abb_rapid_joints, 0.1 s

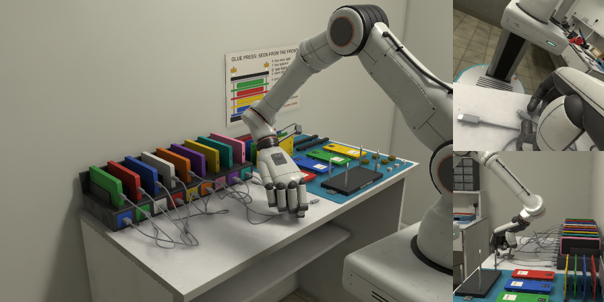R joints -2 45 89 -25 105 165, 502 25 3, -10 -8 -99, -95 29 8, 8, tips 25 46 155, 25 87 157, 9 62 105, -14 57 94, -31 55 85. Torso joints 518. Base. Camera -287 748 572, 79 -51 -34, -55 -84 -2
MoveAbsJ [-2.4,45.4,89.0,-24.8,104.8,164.7], vmax, fine, tool0;
g_MoveTo 7.6;
Set_thumb [24.5,45.6,154.6];
Set_index [25.3,87.4,156.6];
Set_middle [9.1,61.6,105.1];
Set_ring [-14.0,57.2,93.7];
Set_little [-30.6,55.1,84.8];
Set_torso [518.3];
Set_base [0.0,0.0,0.0];

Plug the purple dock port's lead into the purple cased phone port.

MoveAbsJ [-2.4,45.8,88.9,-24.5,104.1,164.9], vmax, fine, tool0;
g_MoveTo 8.1;
Set_thumb [24.6,45.1,154.8];
Set_index [25.4,87.6,156.7];
Set_middle [9.1,61.7,105.4];
Set_ring [-14.1,57.4,93.9];
Set_little [-30.3,55.1,84.9];
Set_base [0.0,0.1,0.0];
